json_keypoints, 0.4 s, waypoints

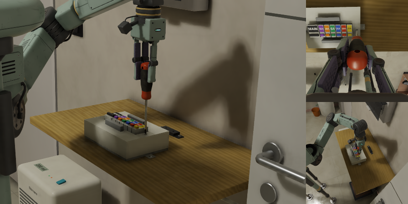R 541 -219 227, 0 -1 -100, -37 -93 1, 30. Base. Camera -564 -897 543, 82 49 -29, 52 -85 3
{"arm": {"points": [541.4, -218.7, 346.8, 550.2, -196.2, 226.6, 531.7, -242.6, 226.9]}, "base": [0.0, 0.0, 0.000]}

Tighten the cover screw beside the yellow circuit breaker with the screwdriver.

{"arm": {"points": [541.6, -217.5, 341.7, 560.7, -213.5, 221.6, 521.4, -222.4, 221.8]}, "base": [-0.2, 0.1, 0.000]}
